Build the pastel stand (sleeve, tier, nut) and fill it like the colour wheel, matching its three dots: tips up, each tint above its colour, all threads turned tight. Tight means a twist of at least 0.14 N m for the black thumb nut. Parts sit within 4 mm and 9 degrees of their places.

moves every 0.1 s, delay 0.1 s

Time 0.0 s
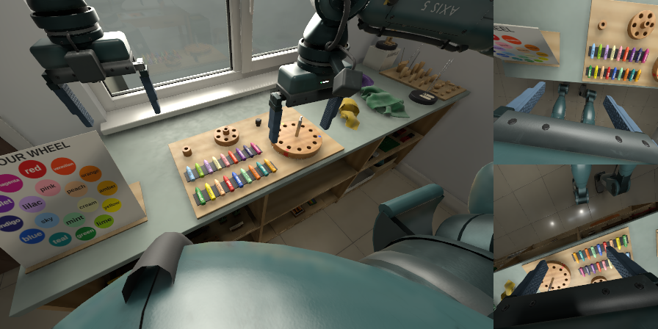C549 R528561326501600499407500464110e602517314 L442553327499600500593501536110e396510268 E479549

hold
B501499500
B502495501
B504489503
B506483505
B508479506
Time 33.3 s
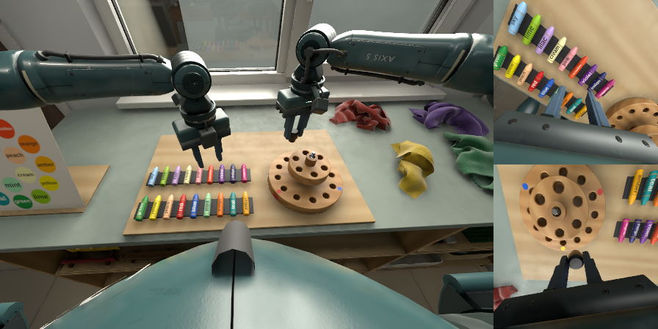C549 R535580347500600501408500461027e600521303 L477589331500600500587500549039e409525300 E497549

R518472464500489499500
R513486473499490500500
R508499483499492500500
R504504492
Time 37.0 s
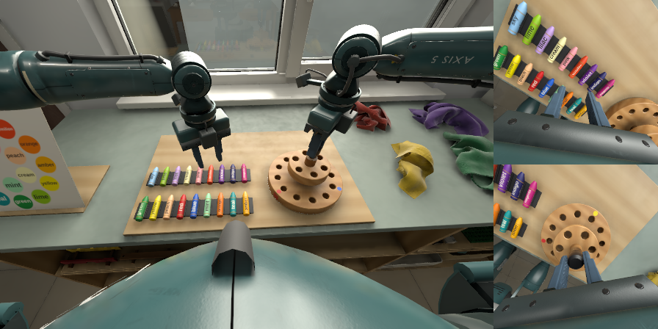C549 R543580332499600502579500561027e609515295 L477589331500600500587500549039e409525300 E497549

R499503500499556500500
R499503500499556501500e497494500
R499503500499556501500
R499503500499556501500
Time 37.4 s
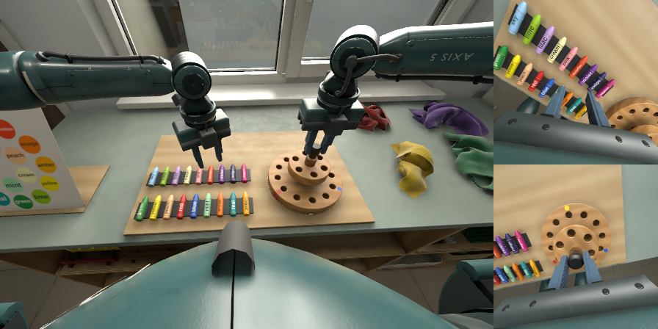C549 R543580332501600502600499493027e608514295 L477589331500600500587500549039e409525300 E497549

R499503500499556501500e497493500
R499503500499556501500
R499503500499556501500
R499503499499556501500
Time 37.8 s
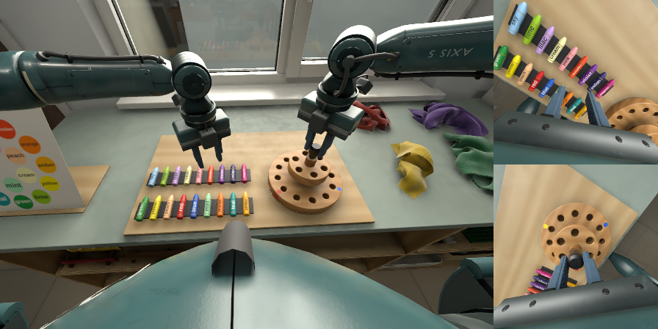C549 R543580332502600501563500422027e606511295 L477590331500600500587500549039e409525300 E497549

R499503499499555501500e496492499
R499503499499548500500
R499503499499539500500
R499503499499523500500
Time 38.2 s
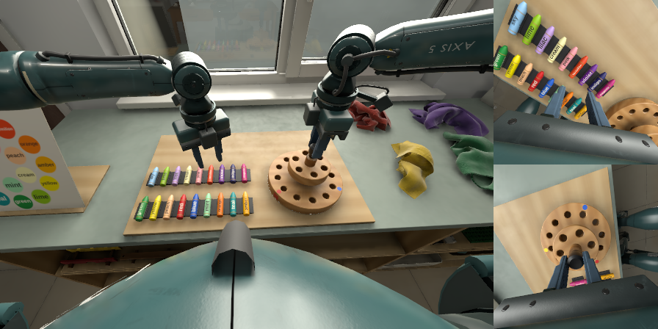C549 R543580332502600500494500400027e605507295 L477589331500600500587500549039e409525300 E497549

hold
hold
hold
R499503499500485501510
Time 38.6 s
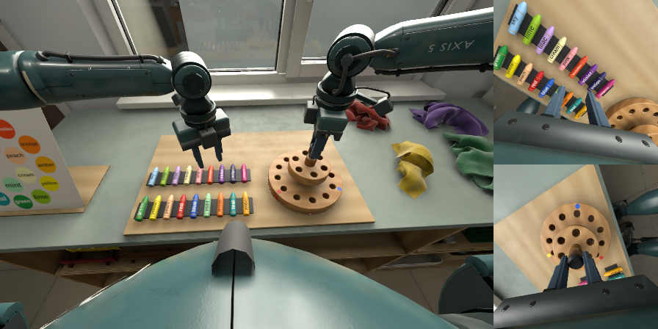C549 R543580332502600500481500402027e604507295 L477589331500600500587500549039e409525300 E497549

R499503499500468501507
R500502500500455500500
R500499500500447500500
R500499500500443500500e503505500
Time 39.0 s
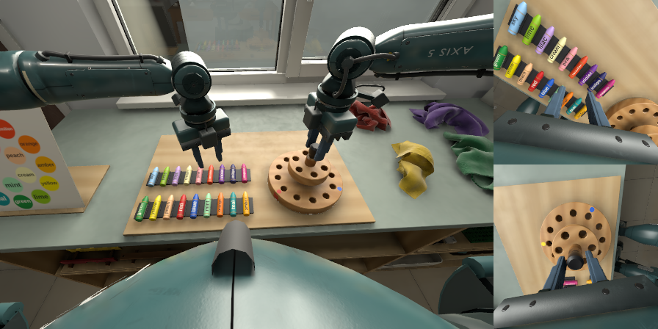C549 R543581332501600500531500405037e606509295 L477589331500600500587500549039e409525300 E497549

R500500500500442500500
R500499501500443501500
R500499500500443501500
R500499500500442500500e503505500
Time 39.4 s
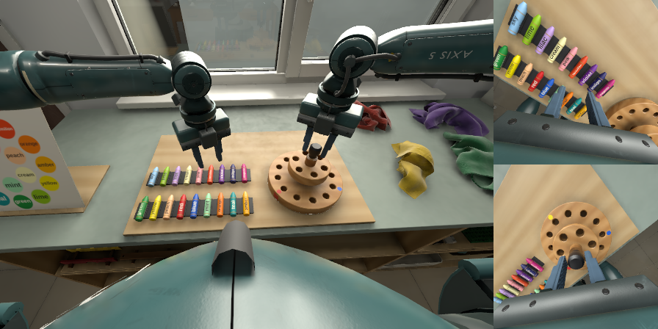C549 R543580332500600500596500471034e608513295 L477589331500600500587500549039e409525300 E497549

R500500500500442500500
R500500500500443500500
R501500500501443500500e502505500
R500500500501443500500
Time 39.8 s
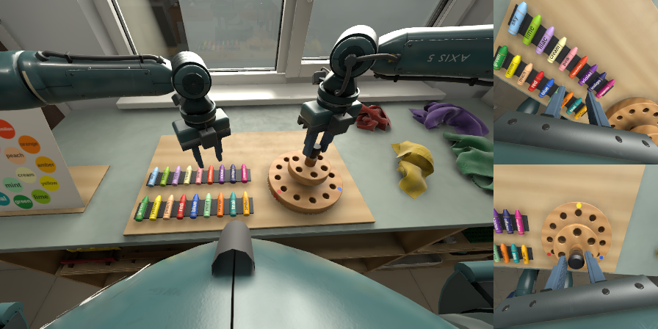C549 R543580332500600500590500544034e608515295 L477589331500600500587500549039e409525300 E497549

R500500500501443500500
R500500501500443500500
R500500500500442500500e500503501
R500500500501442500500
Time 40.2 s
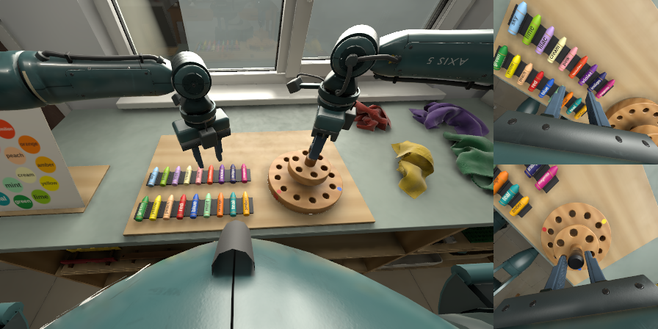C549 R543580332500600500515500599034e609518296 L477589331500600500587500549039e409525300 E497549

R500500500501443500500
R500500500500443500500
R500500500500443499500e500503501
R500500500501442500500
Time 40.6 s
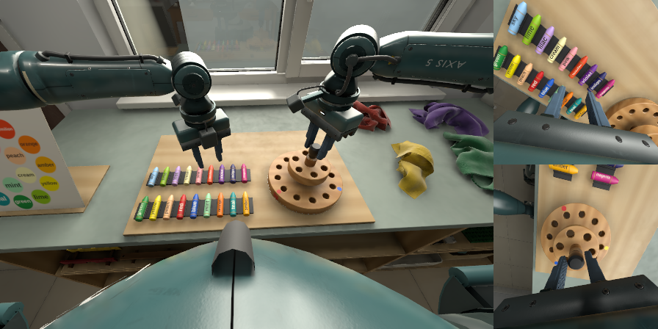C549 R543580332500600500435500576034e609520296 L477589331500600500587500549039e409525300 E497549

R500500500501442500500
R501501500500443500500e500504501
R500500500500443499500
R500500500501443500500
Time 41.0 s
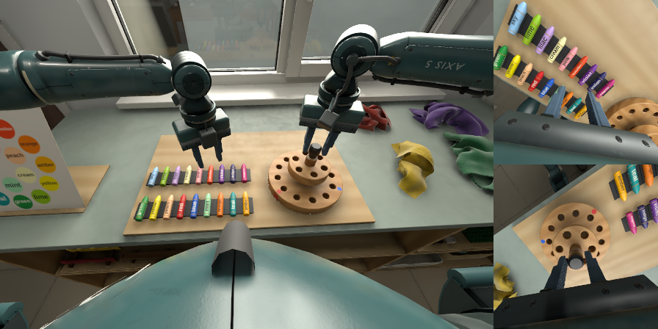C549 R543580332500600500400500501034e609522296 L477589331500600500587500549039e409525300 E497549

R500500500501444500500e502502499
R501500500500451500500
R500500500500460499485
R500500500500477500500
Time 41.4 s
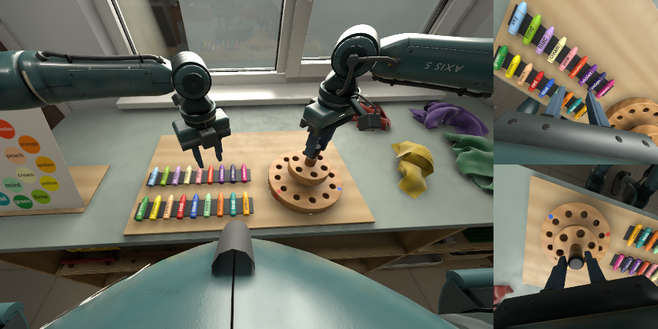C549 R543580332500600500425500434028e610523297 L477589331500600500587500549039e409525300 E497549

R500500500
hold
R500500500500503500500
R500500500500516500500
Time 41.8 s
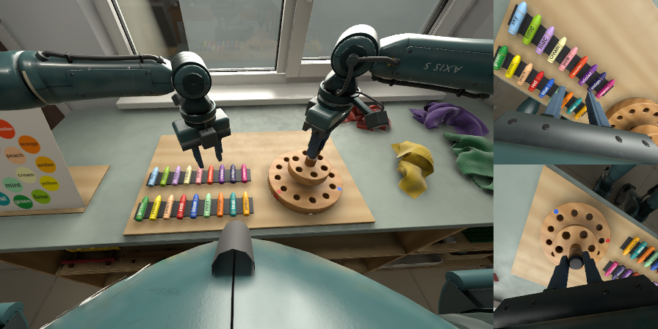C549 R543580332500600500429500430027e610523297 L477589331500600500587500549039e409525300 E497549

R500500500500531500500
R500500500500544500500e500495499
R500501500500553500500
R500501500499557500500
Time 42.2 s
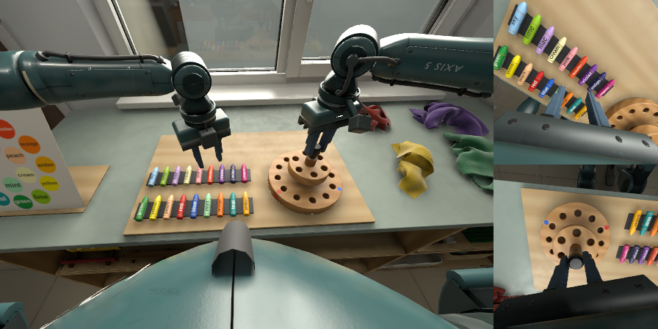C549 R543580332500600500404500473027e610523296 L477589331500600500587500549039e409525300 E497549

R500501500499558500500e500495499
R500501500499558500500
R500501500500558501500
R500501500500558501500e499495499
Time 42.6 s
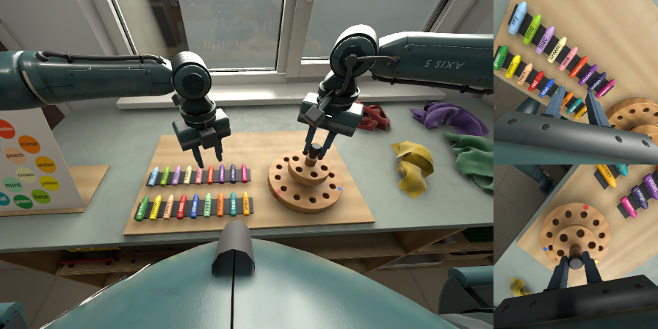C549 R543580332500600500417500556027e609521296 L477589331500600500587500549039e409525300 E497549

R500501500499558500500
R500501500499558500500
R500501500499558501500
R500501500499558501500e498493499
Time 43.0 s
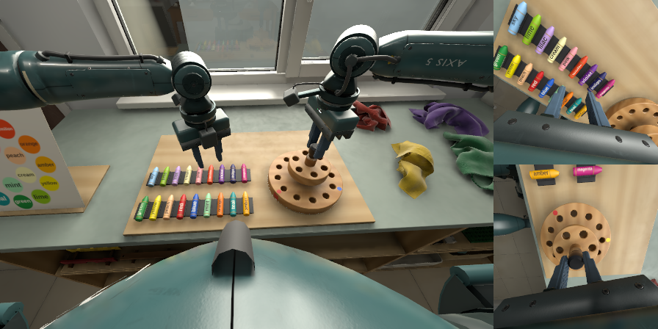C549 R543580332500600500488500599027e609519296 L477589331500600500587500549039e409525300 E497549

R500501500499558500500
R500501500499558500500
R500501500499558500500
R500501500499558500500e499494499
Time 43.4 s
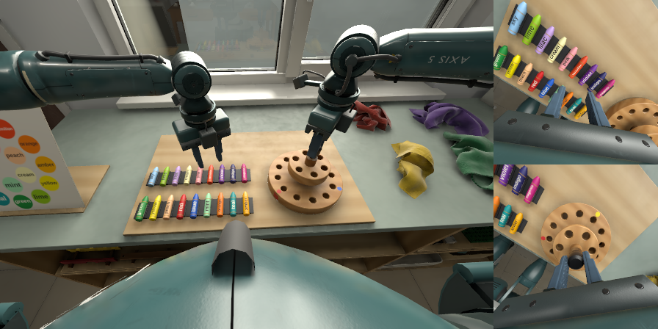C549 R543580332500600500568500573027e608516296 L477589331500600500587500549039e409525300 E497549

R500501499499558501500
R499501499499558501500
R499501499499558501500e498493499
R499501499499558501500
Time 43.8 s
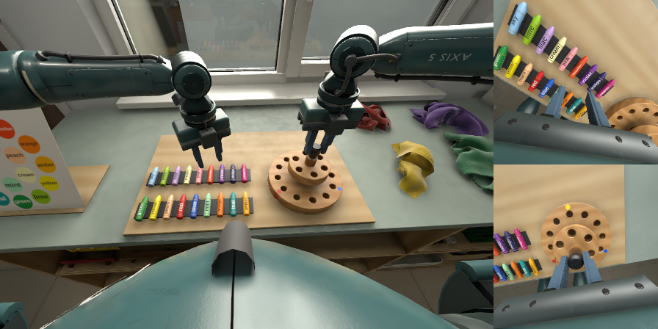C549 R543580332500600500600500496027e608514295 L477589331500600500587500549039e409525300 E497549

R499501499499558501500
R499501499499558501500
R499501499499558501500e497492499
R499501499499558501500
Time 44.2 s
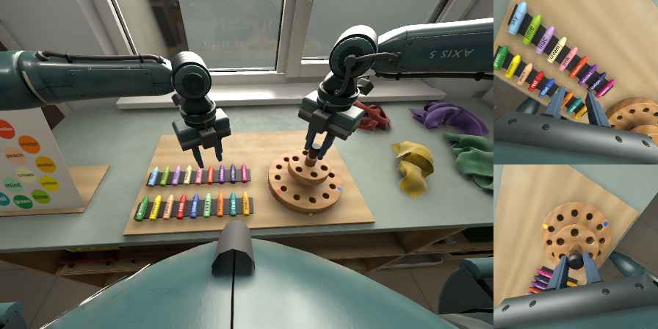C549 R543580332500600500553500415027e607510295 L477589331500600500587500549039e409525300 E497549

R499501499499556501500
R499501499499549501500
R498501499499539500500
R498501499499523500500
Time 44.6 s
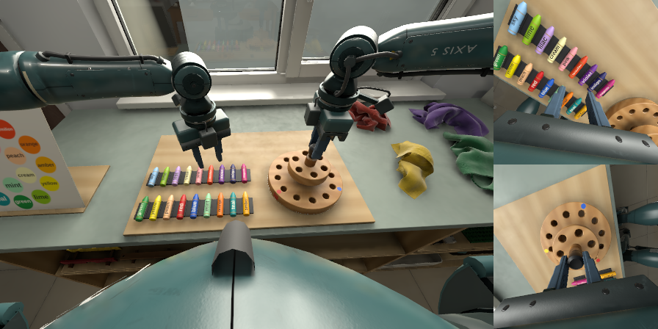C549 R543580332500600500489500401027e606509294 L477590331500600500587500549039e409525300 E497549

hold
R499501499500501501500
hold
hold
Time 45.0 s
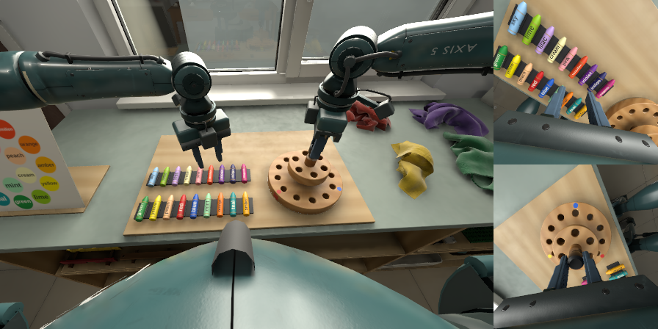C549 R543580332500600500476501403027e606508294 L477590331500600500587500549039e409525300 E497549

R499501499499484500510e500500500
R499501499500467500507
R499501500500453500500
R500499501500446500500
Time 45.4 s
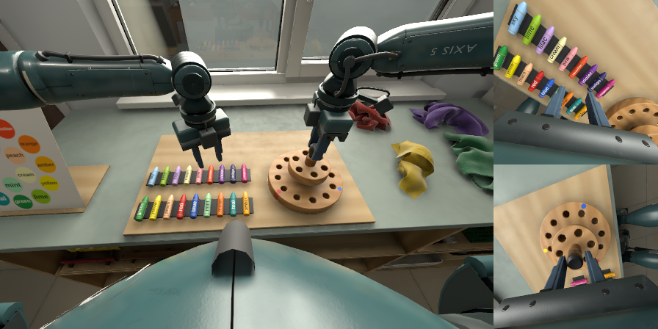C549 R543581332500600500517500401034e606509295 L477589331500600500587500549039e409525300 E497549

R500500500500443500500e503506501
R500500500501442500500
R500500500501442500500
R500500500500442500500
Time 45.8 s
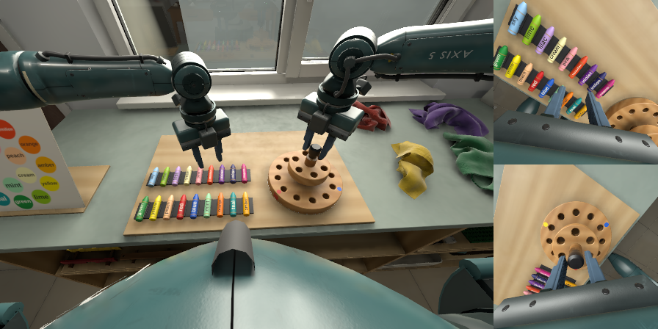C549 R543581332500600500580500440034e607512295 L477590331500600500587500549039e409525300 E497549

R500500500500442500500e501506501
R500500501501442500500
R500500501501442500500
R500500500500442500500e502503500
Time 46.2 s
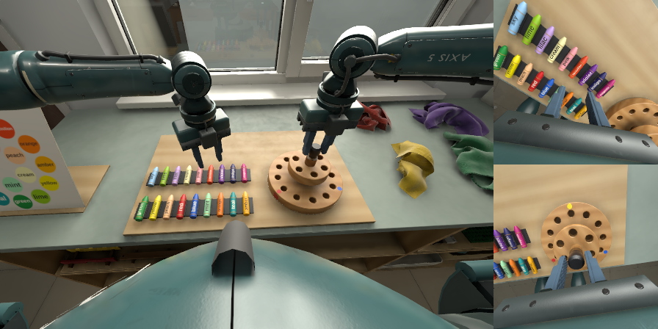C549 R543580332500600500595500532034e608515296 L477589331500600500587500549039e409525300 E497549

R500500500500442500500
R500499500501442500500
R501500500501442500500
R501500500500442500500e500504501
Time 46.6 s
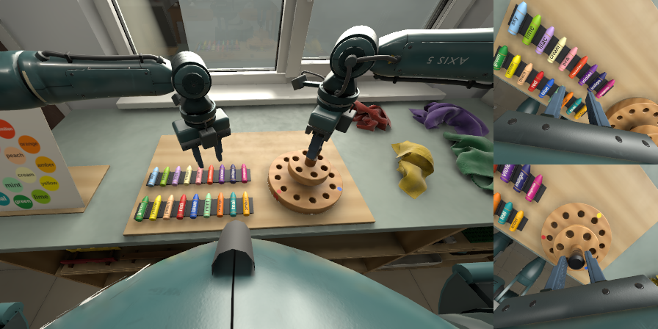C549 R543580332500600500537500593034e609518296 L477589331500600500587500549039e409525300 E497549

R500500500500442500500
R499500500501442500500
R500501500501442500500
R500500500500442499500e500503501
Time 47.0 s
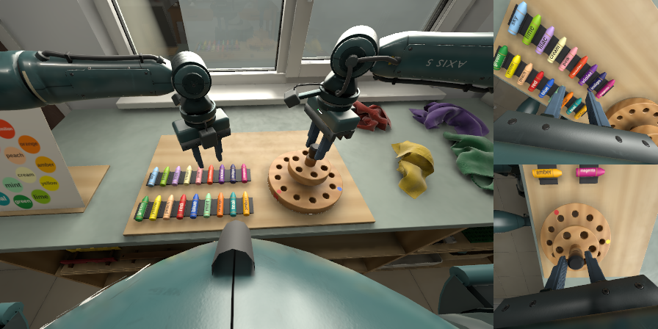C549 R543580332500600500454500589034e609520296 L477589331500600500587500549039e409525300 E497549

R500500500500442499500
R500500500501442500500
R501500500501442500500e501503500
R500500500500442500500
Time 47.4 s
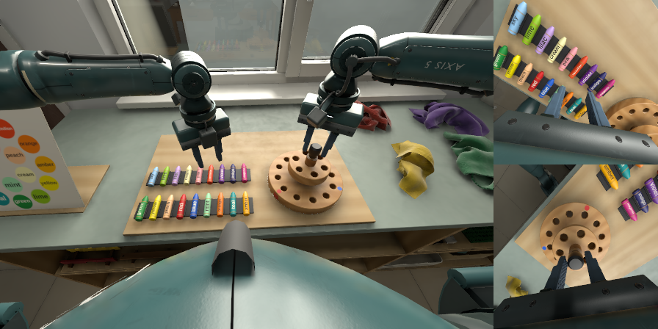C549 R543580332500600500405500533034e609521296 L477589331500600500587500549039e409525300 E497549

R500500500500442500500
R500501500500443500500e501503500
R500500500501450500500
R500500500501461499485
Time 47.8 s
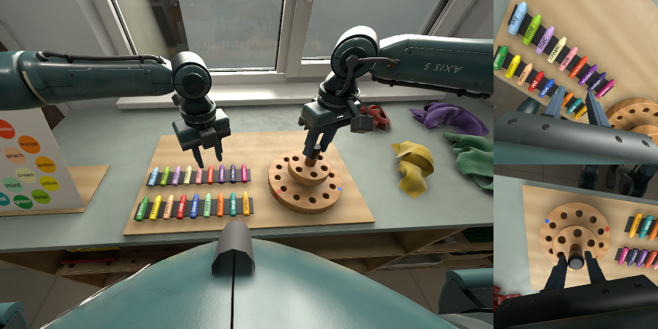C549 R543581332499600500413499451034e610523296 L477589331500600500587500549039e409525300 E497549

R500500500500478499500
R500500500500492500500
hold
R500500500500503500500
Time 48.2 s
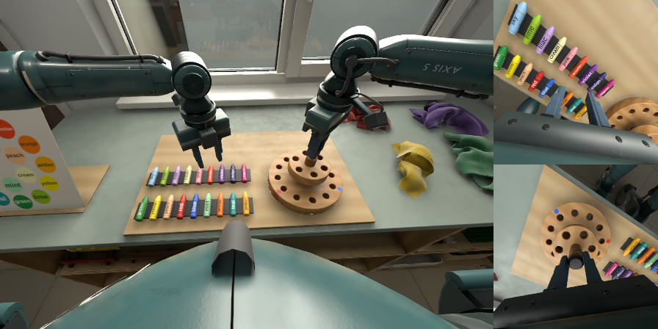C549 R543580332500600500430500428027e610524297 L477589331500600500587500549039e409525300 E497549

R500500500500516500500
R500500500500531500490
R500500500499545500500e500495499
R500500500499553500500
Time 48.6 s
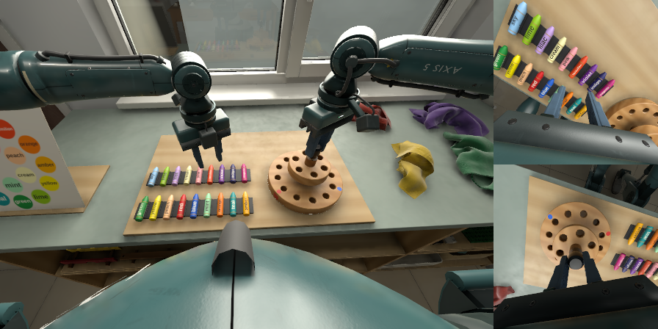C549 R543580332500600500411500454027e609523297 L477589331500600500587500549039e409525300 E497549

R500500500500557500500
R500500500500558501500e499494499
R500500500499558501500
R500500500499558501500
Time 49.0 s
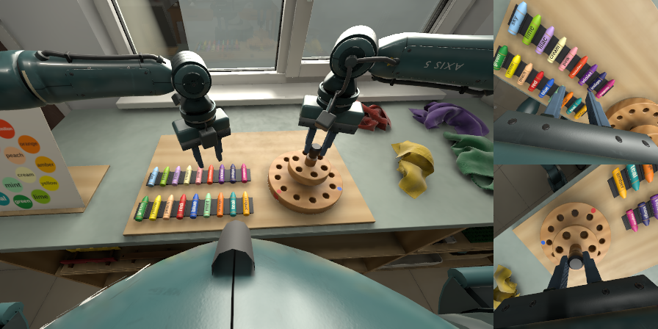C549 R543580332500600500407500536027e609521296 L477589331500600500587500549039e409525300 E497549

R500500500500558501500
R500500500500558500500e500495499
R500500500500558500500
R500500500500558500500
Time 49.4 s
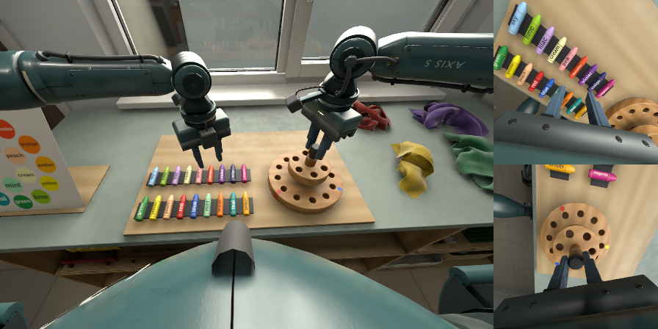C549 R543581332500600500467500594027e609520296 L477590331500600500587500549039e409525300 E497549

R500500500499558501500e498494499
R500500500500558501500
R500500500499558500500
R500500500499558500500
